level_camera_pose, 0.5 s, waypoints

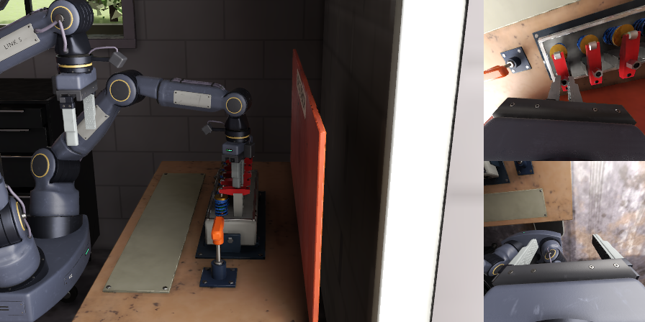R -322 301 1104, 0 100 0, -4 0 -100, 110. L -14 550 1476, 0 100 0, 38 0 92, 14. Base. Camera 738, 0 32 95, 100 1 0
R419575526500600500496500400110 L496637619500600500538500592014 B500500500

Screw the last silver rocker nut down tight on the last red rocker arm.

L497638619500600500598500518000
